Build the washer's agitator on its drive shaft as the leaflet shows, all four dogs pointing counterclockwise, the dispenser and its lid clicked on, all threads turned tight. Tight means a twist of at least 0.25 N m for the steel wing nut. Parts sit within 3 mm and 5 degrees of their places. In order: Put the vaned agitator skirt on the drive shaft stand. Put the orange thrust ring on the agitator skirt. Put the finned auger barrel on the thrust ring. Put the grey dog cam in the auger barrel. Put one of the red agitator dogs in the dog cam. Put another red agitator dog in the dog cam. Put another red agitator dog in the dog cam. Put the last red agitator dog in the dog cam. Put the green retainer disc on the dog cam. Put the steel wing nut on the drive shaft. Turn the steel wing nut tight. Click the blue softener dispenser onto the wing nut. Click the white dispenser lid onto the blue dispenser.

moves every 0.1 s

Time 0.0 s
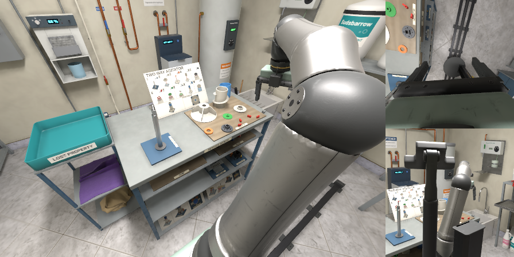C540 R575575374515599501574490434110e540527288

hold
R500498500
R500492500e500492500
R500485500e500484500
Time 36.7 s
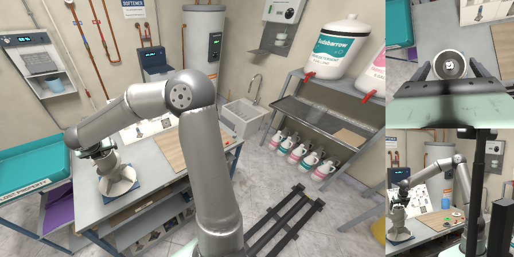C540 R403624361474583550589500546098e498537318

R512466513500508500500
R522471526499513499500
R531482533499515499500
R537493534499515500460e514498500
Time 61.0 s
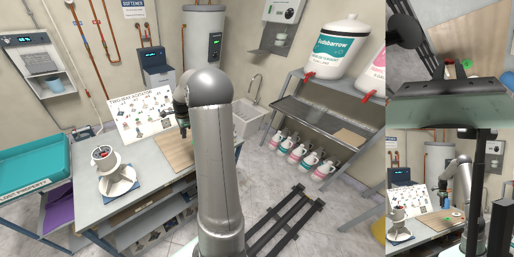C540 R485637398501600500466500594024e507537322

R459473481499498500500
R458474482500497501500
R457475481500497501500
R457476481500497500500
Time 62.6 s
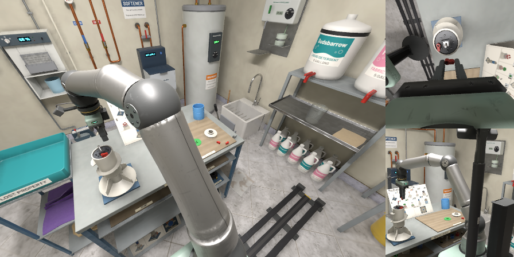C540 R409611364501600500451500587024e481538311

R491529496500499500500
R498522499
R500512500
hold
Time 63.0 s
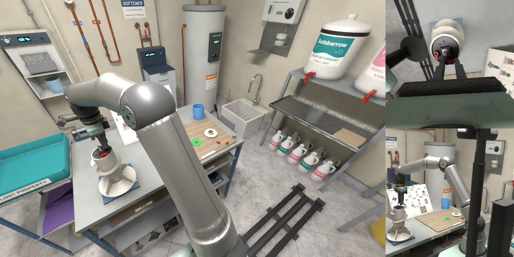C540 R407619364501600500450500587024e478540312

R501500500
hold
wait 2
R500501500
R501503500499500501500
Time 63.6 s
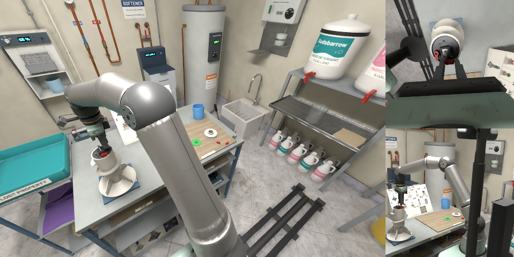C540 R408619364501600500450500587024e479540312

R501505501
R500505501
R500505500
R500505499
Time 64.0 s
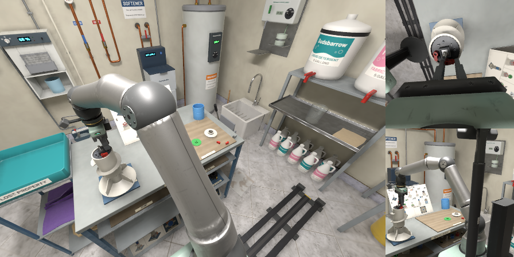C540 R408621364500600500450500587024e479540313

R500505500
R500506500
R500504500500500500510
R500501500500500500505
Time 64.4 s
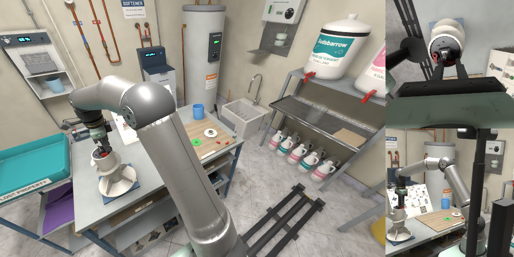C540 R408623364500600500450500587029e478540313

hold
hold
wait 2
R500484500
R503470502
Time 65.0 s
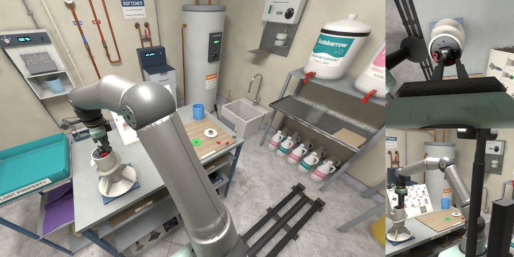C540 R408621364500600500450500587029e479540312

R517469508500498500500e515492497
R532476515500496500500e522490499
R542487520500495500500
R546498522500495500511
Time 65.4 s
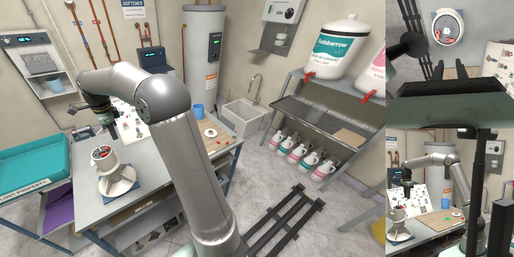C540 R420610370500600500446500584029e487536311

R547506523500495500500
R547509522500495499500
R546511522500495499500
R546513523500495500500
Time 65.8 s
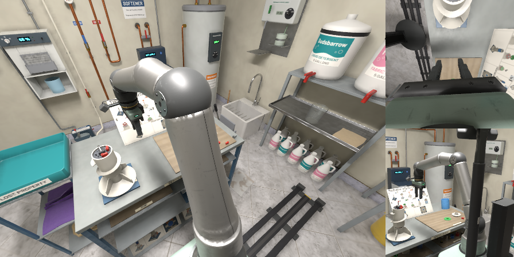C540 R441614380500600500439500579040e496533311

R546514522500495500500
R545515522500495500500
R545517522500495500500
R545517522500495500500
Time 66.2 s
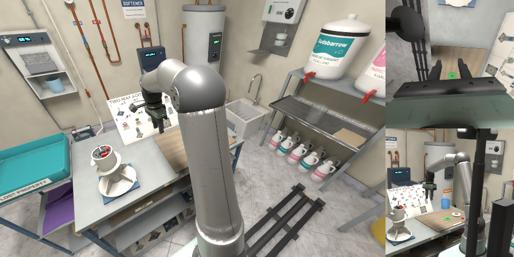C540 R459619388500600500434500575040e502533314

R544518521500495499500
R544518521500495499500e516505514
R545519522500496500500
R545520521500496500500
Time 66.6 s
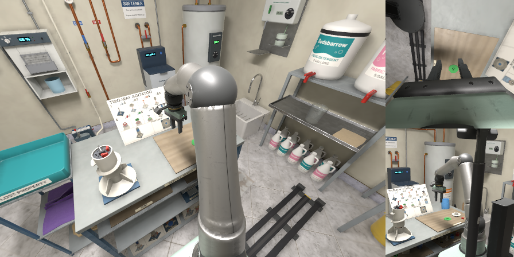C540 R482629399500600499428500569040e509536320

R542521521501495500500
R543521521501495500500
R543522521500495500500
R543523521500495500500
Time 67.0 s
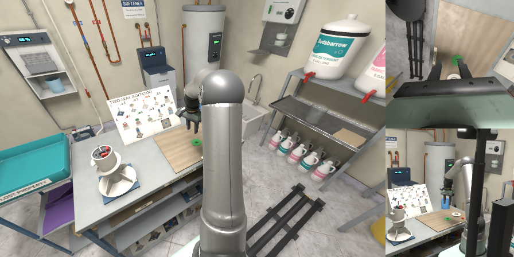C540 R499637407500600500423500564040e516541328

R542524520500495500500
R542525520500495500500
R541526520501495500500
R540527519501495499500e522522520
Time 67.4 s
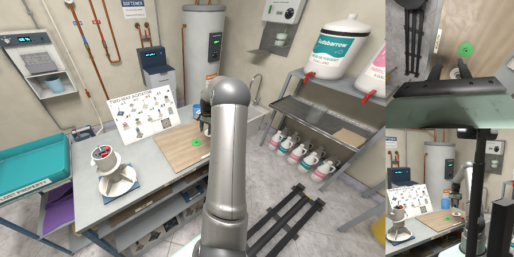C540 R518648416499600499418500558040e524549337

R539529519500495499500
R537531518500496500500
R533533516501496500500
R527532513501496500500
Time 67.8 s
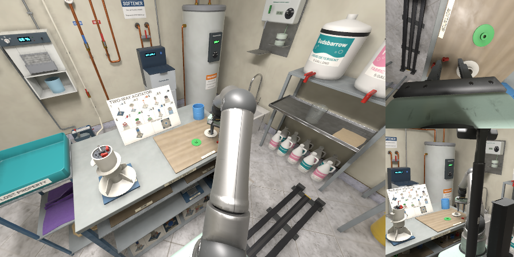C540 R537664425500600500414500551040e533561346

R517528508500497500500
R509521504500498500500
R503510502
hold
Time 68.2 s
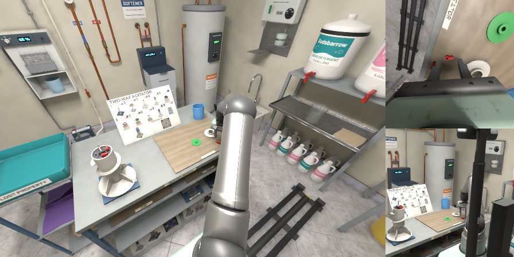C540 R542673427500600499412500548040e536568350

R499500499
hold
R500502500500499500500
R501509500501497500500
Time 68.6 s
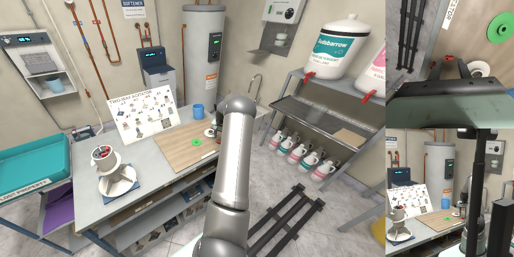C540 R542673427500600500412500547040e536568350

R501516500501495499500
R500515500
R499510501
hold
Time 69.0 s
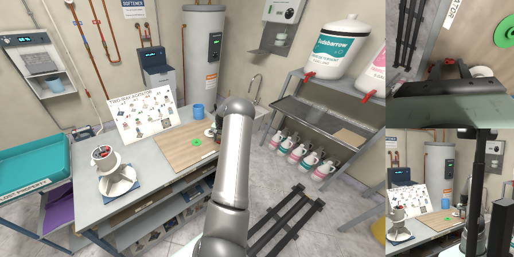C540 R543679427501600500410500543040e536571352

R500501500
R500500500500500500460
hold
hold
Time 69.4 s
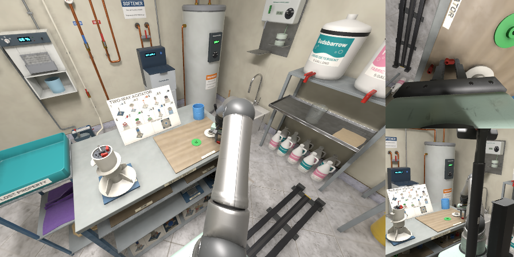C540 R543679427501600500410500543024e536571352

hold
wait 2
R496485498500495500500
R490469495500489500500
R480462489500484500500
